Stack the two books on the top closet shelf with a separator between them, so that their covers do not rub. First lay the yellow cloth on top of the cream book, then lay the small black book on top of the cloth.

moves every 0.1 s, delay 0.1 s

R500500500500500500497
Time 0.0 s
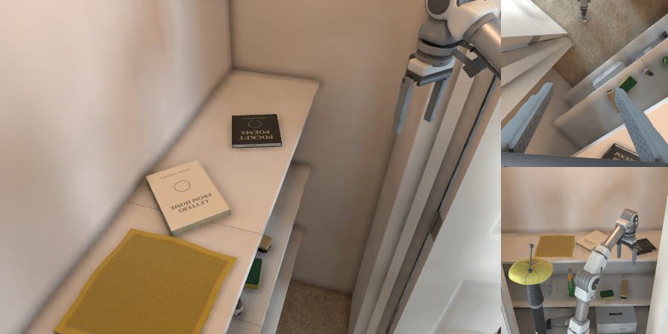C540 R583611416500600500411500454080e622591354

R492503497501498501500
R478507492502495502494
R464510487503492504500
R455513484503491505495
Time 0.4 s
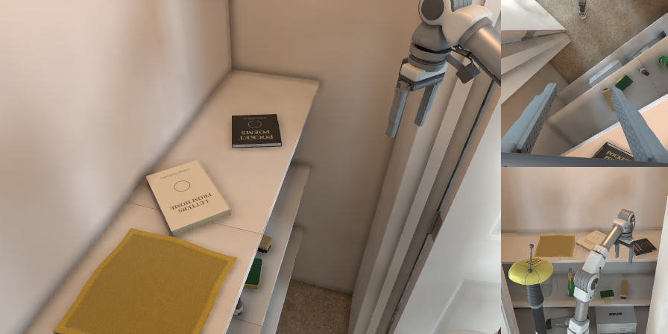C540 R574613413497600503415499448072e622591351

R452514482504490506500
R449515482504489506495
R449515481504488506500
R448516482504488506494
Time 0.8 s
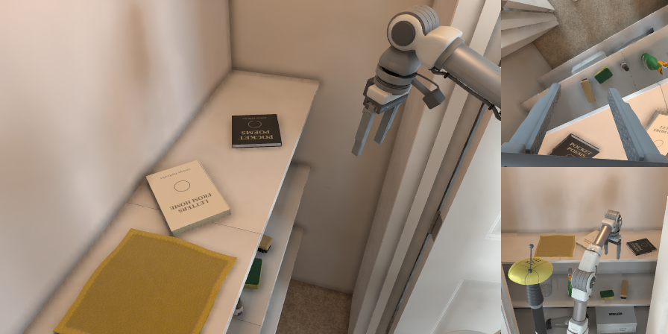C540 R556619406489599507423496436062e620590349

R449515481505489506500
R450514482504489506495
R450515482504489506500
R449515482504489506496
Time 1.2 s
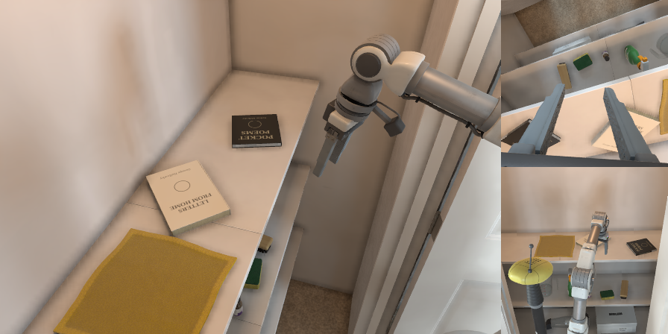C540 R531626397478597511437494422051e615592350

R449514481504489506500
R449514481504489506496
R449515481504489506500
R449515480504489506500
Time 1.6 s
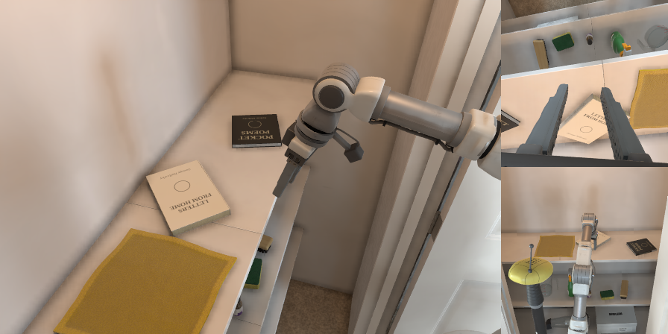C540 R509633389469594512451495413043e606594352

R449516481504490506500
R450516481504491506500
R451516482504491505500
R450516481503491505497
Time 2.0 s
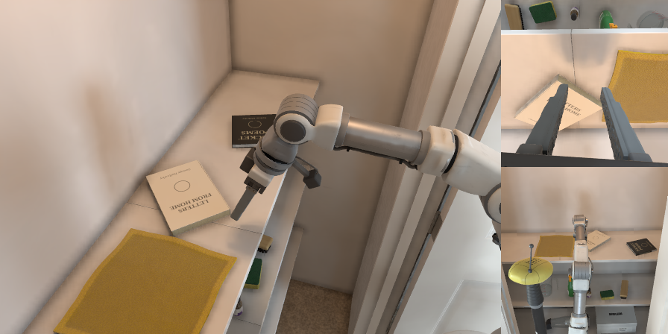C540 R487640381460591512465497407043e594600354

R450516481503491505500
R453515482503492505500
R461513485503493504500
R470510489502495503500
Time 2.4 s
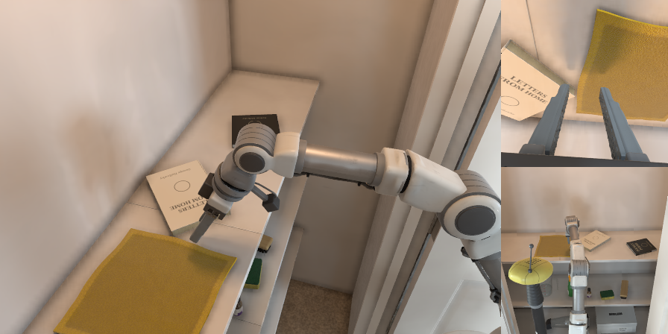C540 R467646373453588511476499403040e580609354

R482506493501497502500
hold
hold
hold
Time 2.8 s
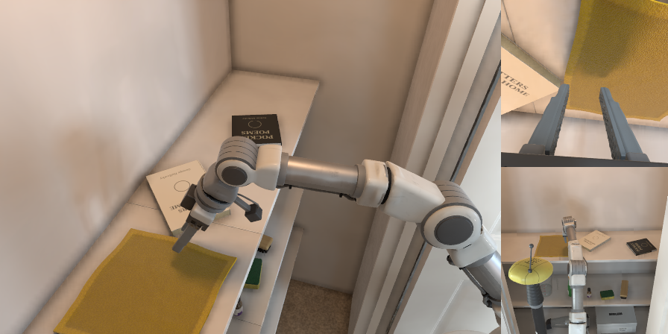C540 R463648371452587510479500402040e576612354

R499501500
R495507501
R490514502
R487520502
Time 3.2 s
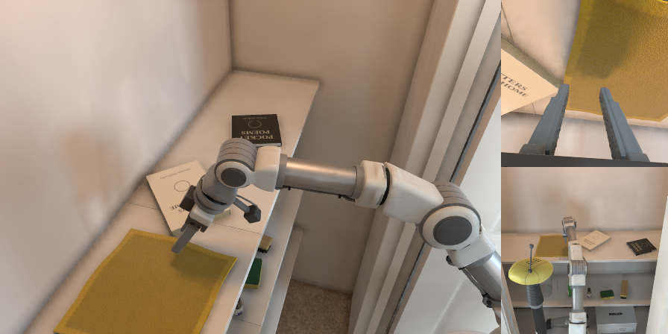C540 R461651372452587510479500402040e574613354

R488521501
R493518501
R497513501
R500507500
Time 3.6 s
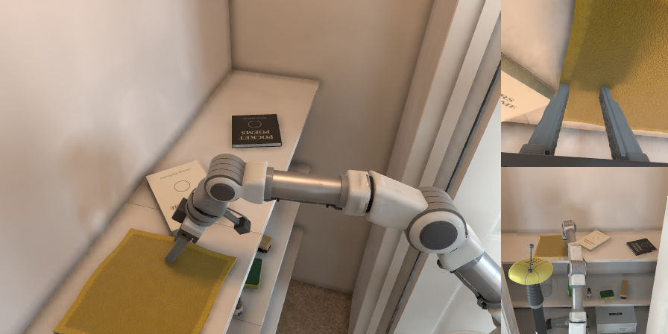C540 R457658372451587510479500402040e572615355

R500504500500499500500
hold
hold
R500503500
R500502500500500499490
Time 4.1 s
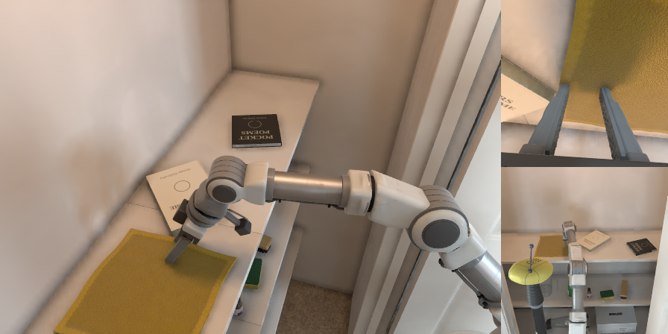C540 R457658372451586510480500402040e573615355

R500502500500500499490
R500502500500500500490
R500502501500500500490
R500502501500500499490
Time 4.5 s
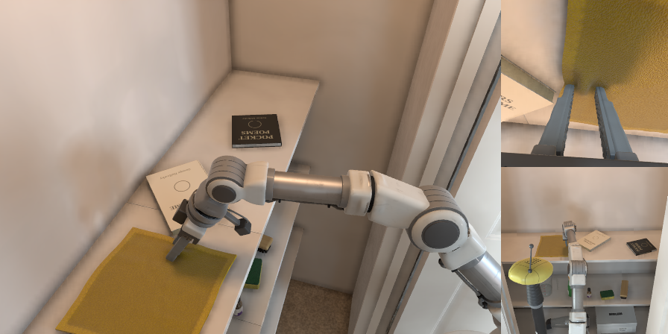C540 R457658372450586510480500402021e572615355

R500503500500500499490
R500502500500500500491
R501502500500500500495
hold
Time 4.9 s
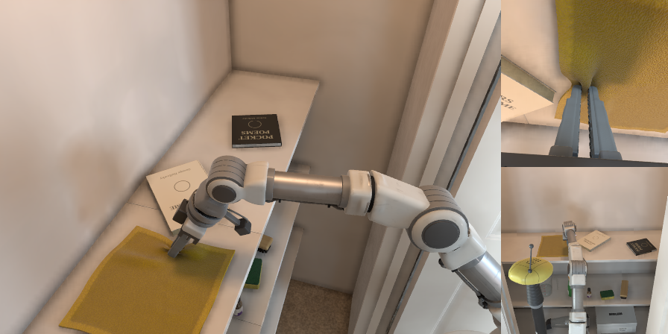C540 R457658372450586510480500402005e573615355

R500502500500500499500
hold
hold
R500502500500500500490
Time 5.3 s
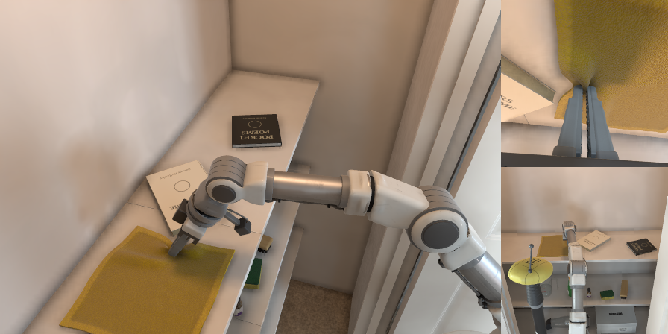C540 R457658372451586510479500402005e572615355

hold
hold
R500502500500500499500
hold
hold
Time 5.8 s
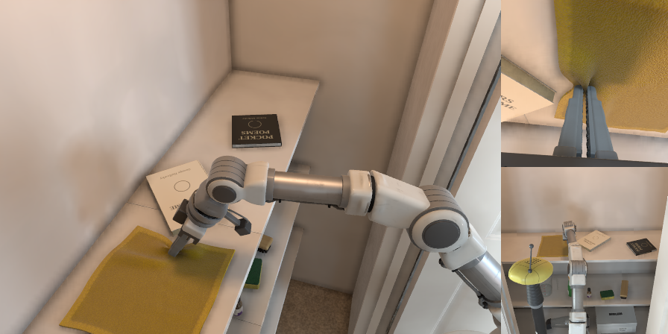C540 R457658372451586510479500402004e572615355

R501492503500501500500
R503482508500502501500
R504474519501505503500
R505474530501507505500
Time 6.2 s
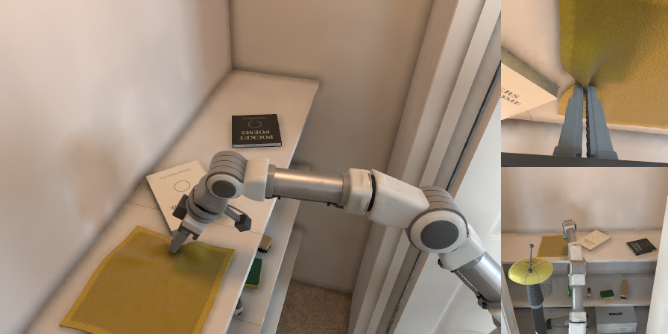C540 R458653375450586512477500403004e573615355

R502483540502508505500
R500494546502507505500
R499502548502507505500
R499502548502507505500
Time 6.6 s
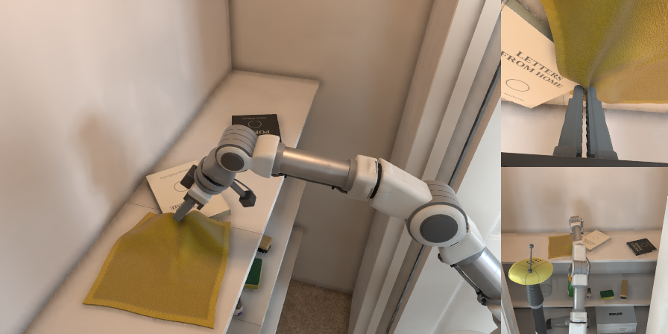C540 R459647389446582519468500405004e574615358

R500503547502507505500
R502504547502506505500
R507504547502506504500
R511505545501506503500
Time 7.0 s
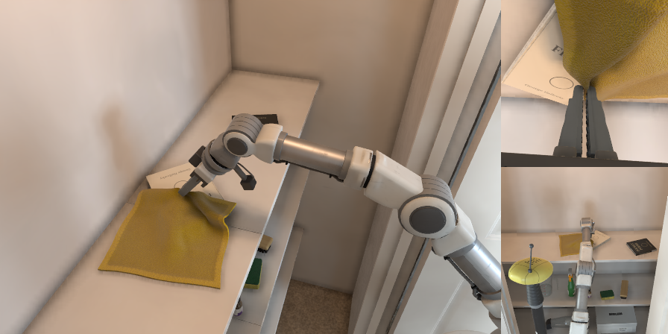C540 R459649412442577527458500409004e575618367

R514506543501506502500
R517506541501506502500
R515505534501505501500
R512504526501504501516
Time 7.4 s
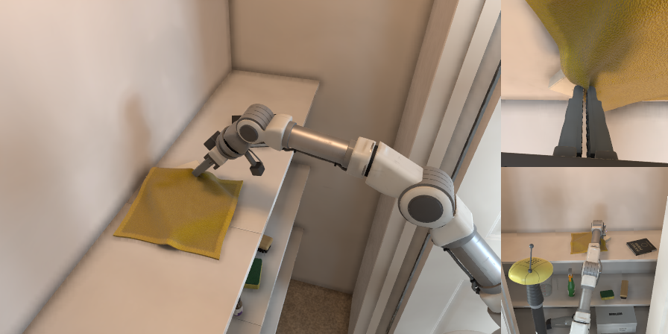C540 R465651429442575532451500413004e577618372

R507502517
R505500512500501500525
R504499510
R504498509
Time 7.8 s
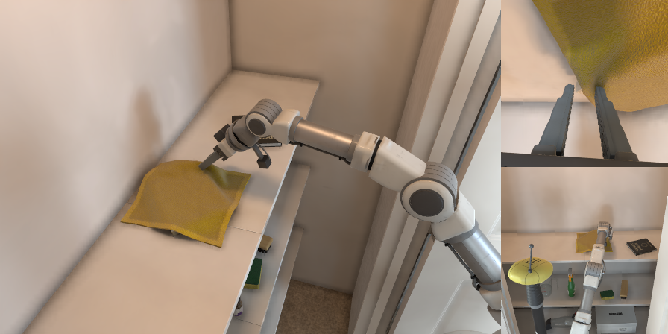C540 R469652438443574534448500414039e579619375

hold
hold
hold
hold
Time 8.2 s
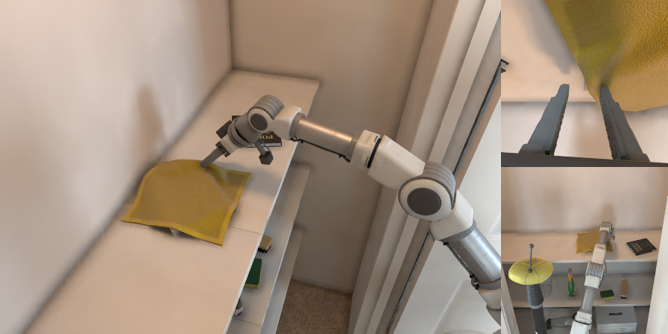C540 R470651440443574534448500414040e579619376

R506492504
R514485509500500500505
R523480518500501500500
R529482525500502500515
R532490534500503500500
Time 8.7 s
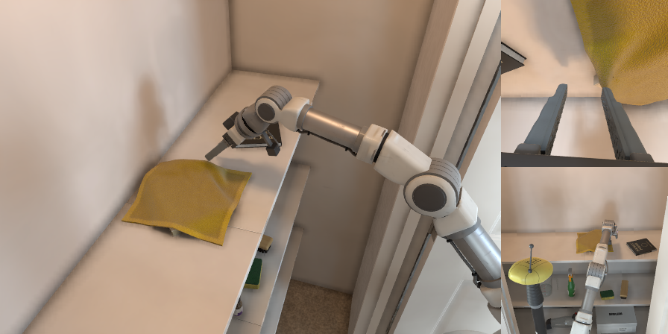C540 R477645445443574535447500415052e584617378

R534498540500504500510
R534503543500505500500
R535503543500505500510
R534503542500505500500
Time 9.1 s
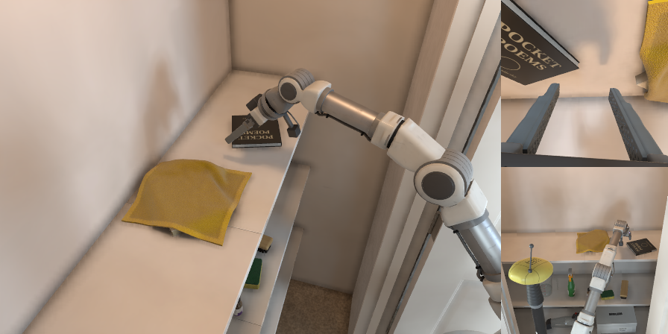C540 R491644462445574538442500418072e590617385

R531503539500504500506
R526503532500504500500
R520502524500503500500
R510501513
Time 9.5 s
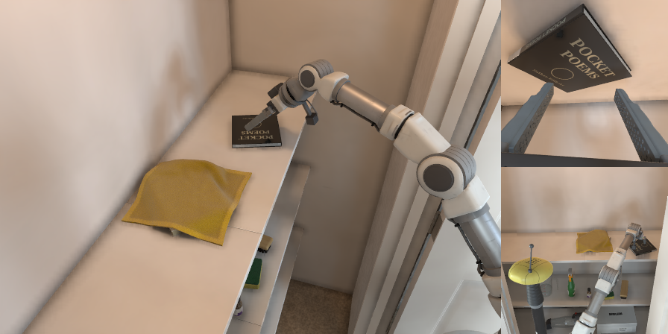C540 R503645476447574541438499422080e593619390

R503501505
hold
hold
R496506502
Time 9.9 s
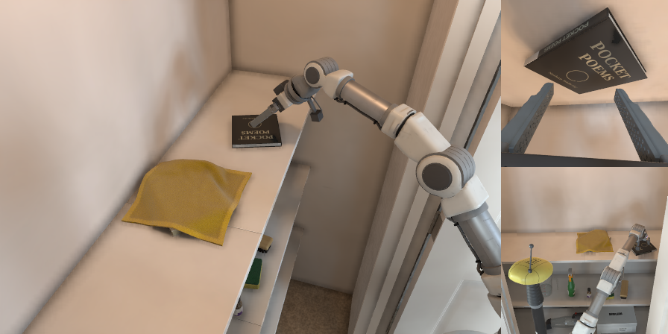C540 R506645480448574542437499422080e594621392

R492513505
R489519508
R490520508
R494517504
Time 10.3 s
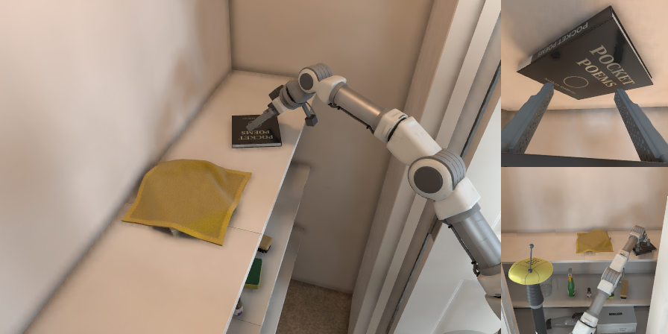C540 R502652482448574542437499422080e590626394

R499512501501501500500
R505506497501505500500
R510503494500510499500
R514503491499514499500
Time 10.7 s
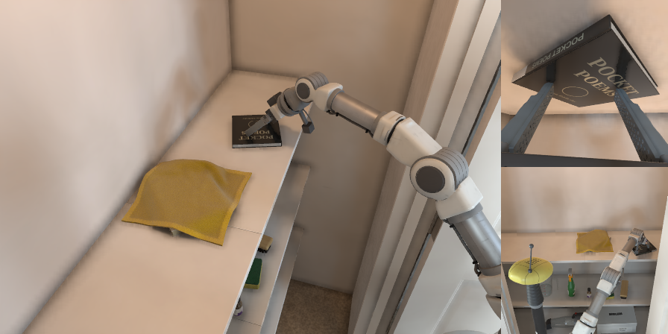C540 R503655482451574546431500427080e592621390

R516503489499516499500
R518503488499517499500
R518504488499518499500
R518503488499518499500
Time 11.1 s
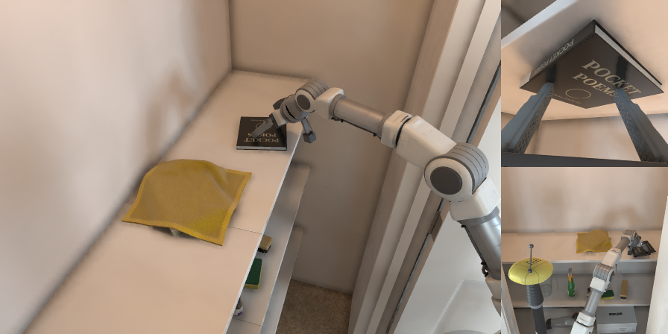C540 R509655478462574555418500443080e593613383

R518503488499518500500
R518503488499518500500
R518504487499518499500
R518504487499518499500
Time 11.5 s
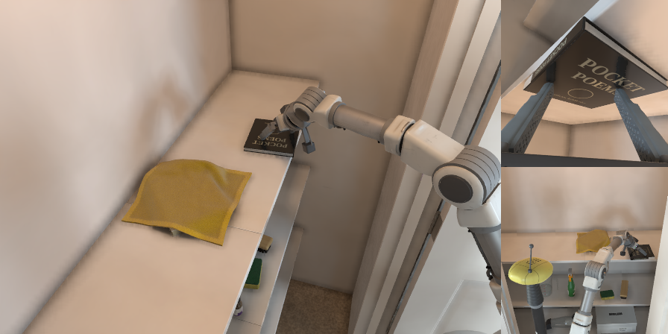C540 R517655472479574564405500469080e591607371

R518503487499518500500
R516503489499516500500
R512503491499513500500
R507503494499508500500
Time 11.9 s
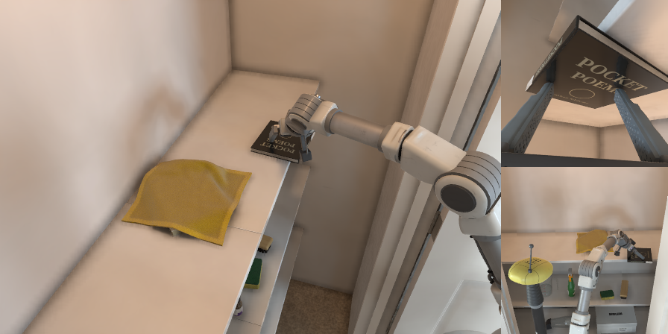C540 R524655467494574567400500491080e589606365

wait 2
R501503500
R501502500
R503494499498501503500
R506485498496501508500
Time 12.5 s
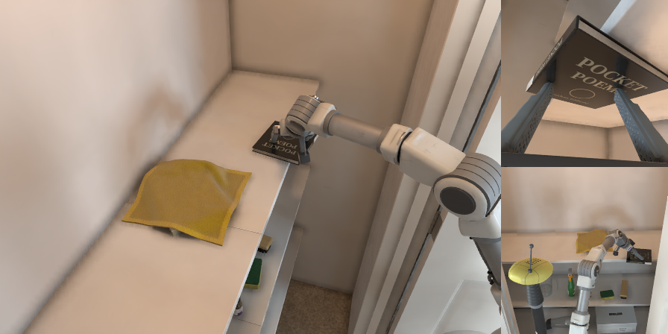C540 R524655467495574567400499493080e589606365

R510482496495502514500
R513487494493503519500
R516491493492503524500
R520493492491504527500
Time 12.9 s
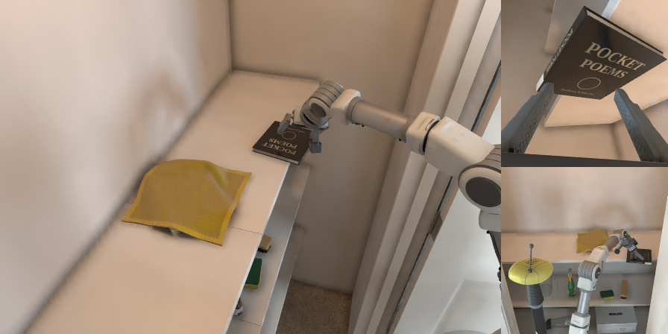C540 R530648465476577560404471499080e602599362

R521494491490504528500
R518496492490503528491
R515503494490503527500
R510511495490503527482
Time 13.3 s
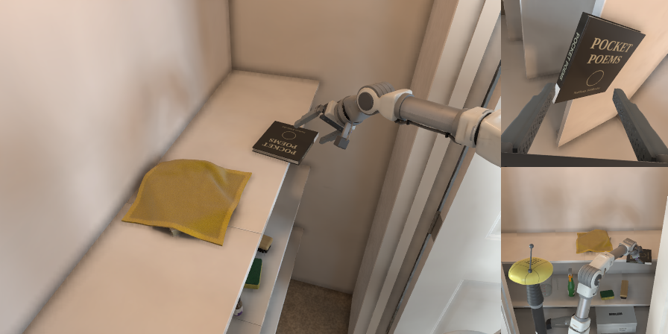C540 R538647461449569551424436511071e617593358

R504520497491503525500
R500524500492503521494
R499522501494503516500
R499515500496502511500
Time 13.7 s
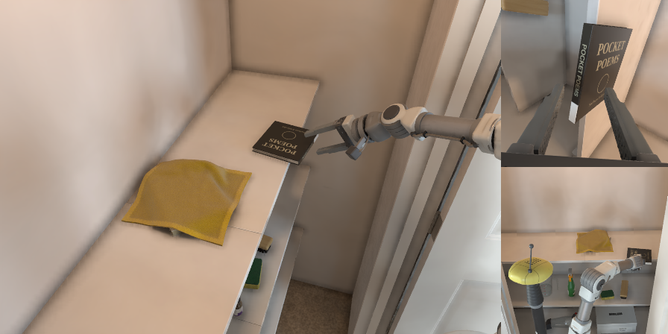C540 R539655461433557547446419521052e623592360

R499506499498501506500
R499502500
hold
R500500500
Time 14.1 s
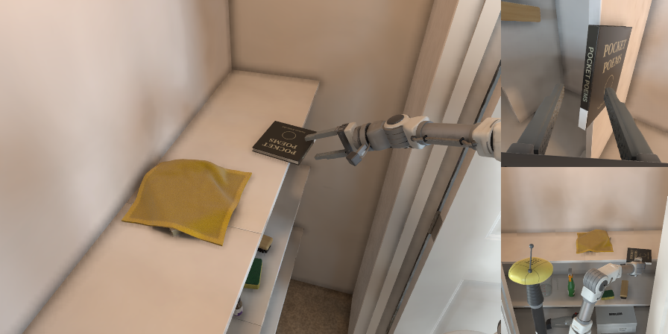C540 R539658461429553547453415524052e624593362

R499500500
R494500503
R488501506
R484502508
R483502508
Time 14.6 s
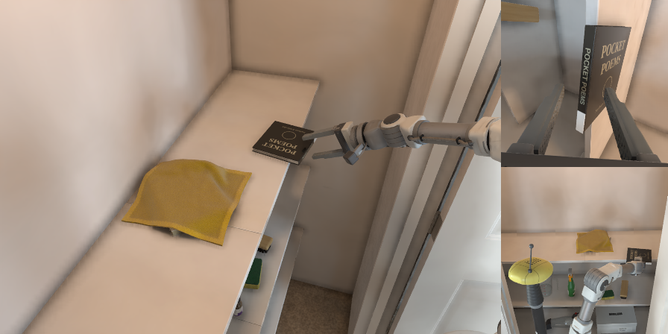C540 R537658462429553547453415524052e623594364

R485502508
R487501507500500500492
R492498504
R497494502500500501460
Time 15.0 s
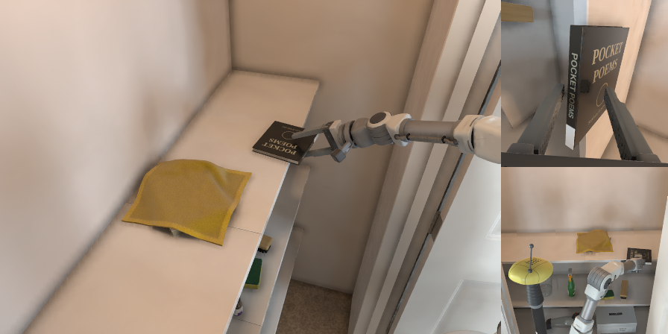C540 R530659466429553547452415524045e619596369

R499490501500500501460
R498487501500500500468
R497490501
R497488501
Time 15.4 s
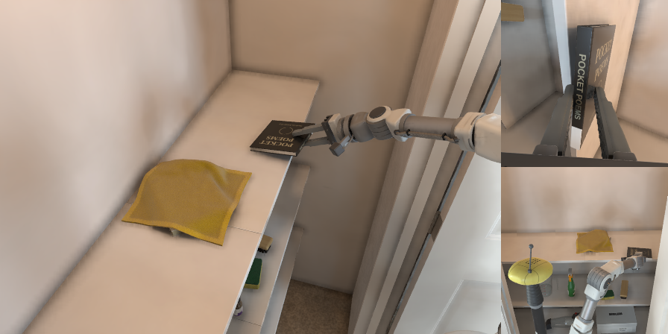C540 R529652466428550547455414523023e619596367

R496485501
R497483501
R497479501
R495476502
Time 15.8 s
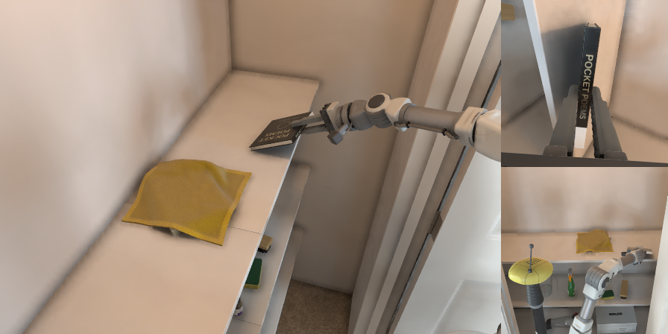C540 R527644467428551547454414524014e617595366

R490471502
R487472504
R486479505
R487487504
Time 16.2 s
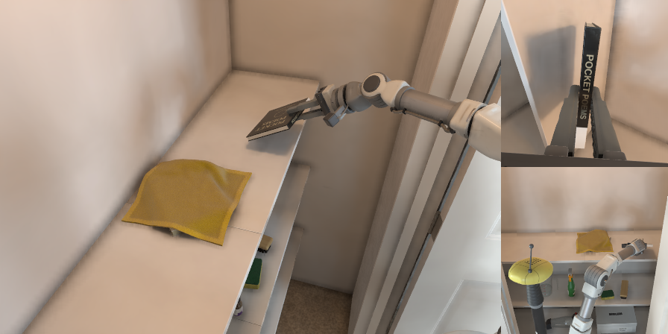C540 R522633468429553546452416524013e613597367

R492494502
hold
R501499500
hold
